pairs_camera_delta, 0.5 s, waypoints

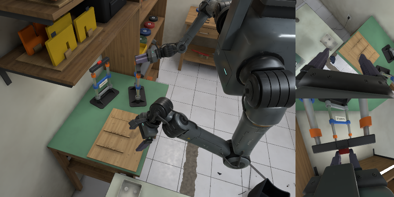R -64 -253 1260, -96 25 10, 12 72 -68, 29. L -49 168 824, -47 63 62, -30 -77 55, 94. Base. Camera 1088, 5 -69 -73

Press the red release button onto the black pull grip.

R: position x=+15 y=+9 z=-32 rotation rx=-3.0 ry=+5.0 rz=-1.0 grip=-29 | L: position x=+0 y=+1 z=+0 | base forward=+0 left=+0 turn_left=+0.0
